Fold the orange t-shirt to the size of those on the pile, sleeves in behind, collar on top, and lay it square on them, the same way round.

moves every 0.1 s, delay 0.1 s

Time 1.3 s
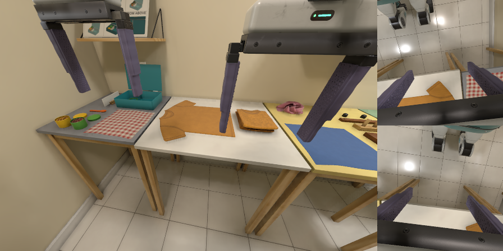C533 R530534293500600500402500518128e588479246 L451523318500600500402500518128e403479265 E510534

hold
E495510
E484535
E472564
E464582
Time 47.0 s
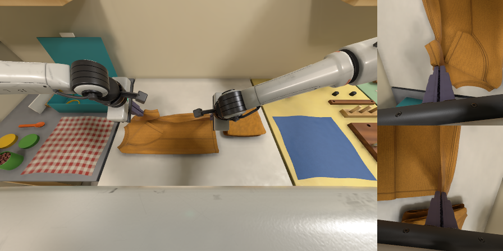C557 R525617335500587550500450587002e588518296 L446602328501592540500540408002e379520276 E500557

R500505493508500499500 L500516478506500500500
R500504494508500500500 L500518480506500500500
R500504495508500500500 L500518482506500500500
R500504496507500500500 L500516484505500500500
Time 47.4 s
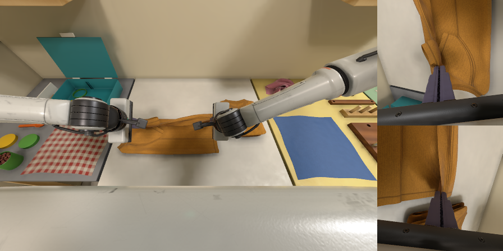C557 R525619332500580560500440580002e587522297 L446609319501587549500549413002e376525273 E500557

R500505496506500500500 L500515487504500500500
R500504497506500500500 L500514489504500500500
R500504498505500500500 L500513491504500500500
R500503498504500500500 L500511493503500500500
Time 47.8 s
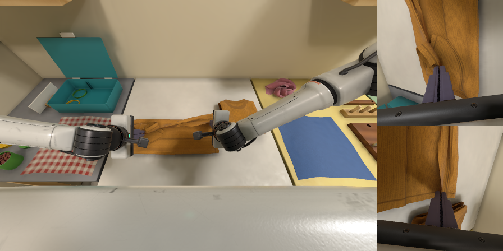C557 R525620331500574567500433574002e585527298 L446616313501584554500554416002e375532273 E500557

R500502499503500500500 L500509495502500500500
R500502499502500500500e495501502 L500507496e502504502
Re496500502 L500505497501500500500e502502502
R500501500501500500500 L500503499
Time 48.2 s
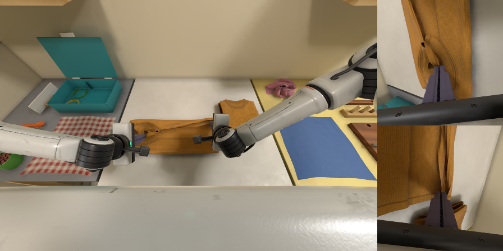C557 R525621330500571570500430571002e584529298 L446619311501582557500557418002e376536273 E500557

hold
R500500500
hold
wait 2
R500500498 L499500499
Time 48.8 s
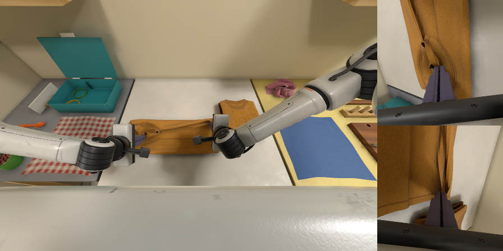C557 R525622330500571571500429571002e583530298 L446620310501582557500557418002e376536273 E500557

R500501496 L499500498
R500501494 L500501497
R500501493 L500501496
R500501494 L500501496
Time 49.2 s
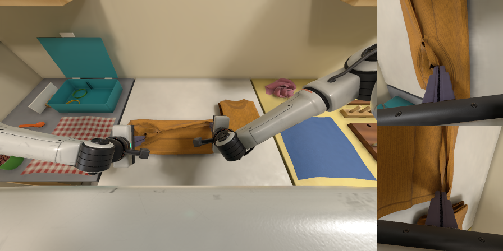C557 R525622328500571571500429571002e583531298 L446620310501582557500557418002e376537273 E500557

R500501495 L500501497
hold
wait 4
R500499501500500500510 L500499501500500500510
R500498501500500500514 L500499501499500500514
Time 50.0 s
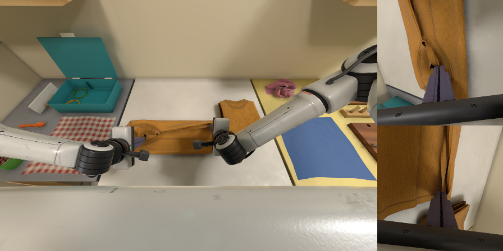C557 R525622327500571571500429571002e583532299 L446621309501582557500557418002e376537273 E500557

R500497501 L500499501
R500497501500500500522 L500498500499500500522
R500497501 L500498500498500500500
R500497499 L500498499498500500503
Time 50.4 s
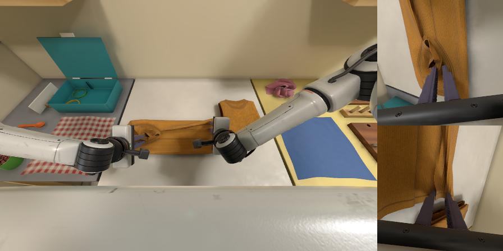C557 R525621327500571571500429571024e583531298 L446620309501583556500556417023e376536273 E500557

R500497496499500500500 L500496497496500501500
R500497492497500500500 L500495494493500501500
R500497488496500500500 L500494491492500500500
R500497484496500500504 L499493488492500500500
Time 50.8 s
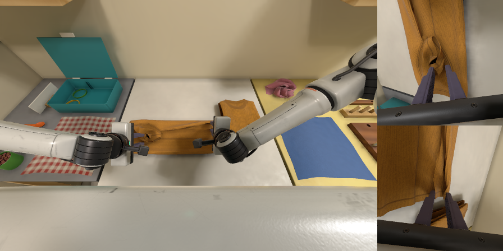C557 R525620325500572569500431572024e584529298 L446618307500587550499550413026e376534273 E500557

R500495484496500500500 L500492489492500500500
R500494485496500500506 L500492492491500500504
R500494486492500500500e504486498 L500490495491500500500
R500492487488501500508 L500488497491500500506e501484500
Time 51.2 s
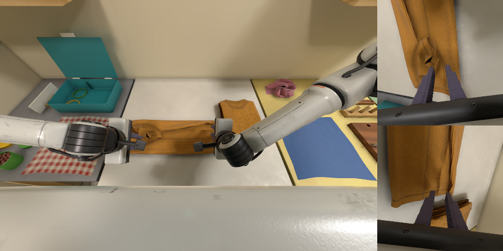C557 R525618318500576564500436576024e585528298 L446615303500592538500538408026e375529272 E500557

R500489488486501500500 L500487498490500500500
R500486488486500500500 L500485498490500500503
R500483489486500500500 L500484499490500500500
R500480489485500500504 L500482500491500500500
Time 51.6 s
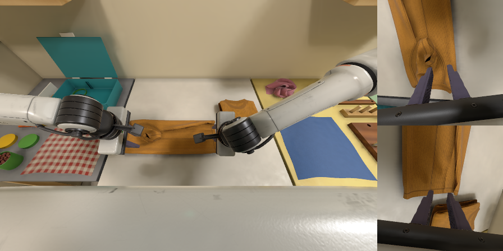C557 R525613313500588548501452588032e589518295 L446609302500597524500524403034e375522271 E500557

R500478490485500500500 L500481501491500501500
R500478491487500500500 L500481501491500501500
R499486494492500500500 L500488501494500500500
L500496500498500500503
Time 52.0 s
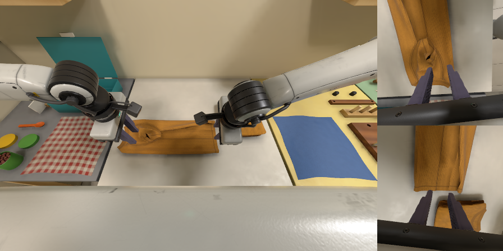C557 R524603308500596528501472596036e594510291 L446600302500599511499511401034e376518272 E500557

hold
hold
hold
hold
